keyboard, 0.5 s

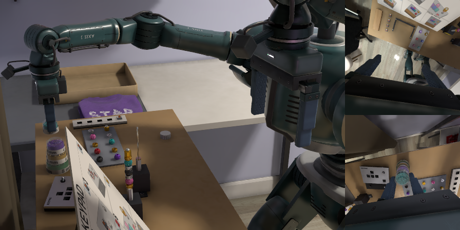R -298 524 1100, 0 100 -1, -29 1 96, 36. L 160 325 686, 0 100 0, -39 0 92, 110. Base. Camera 654, 0 42 91, 100 0 0

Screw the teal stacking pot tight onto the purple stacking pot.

R> d5 f25 w2 x9
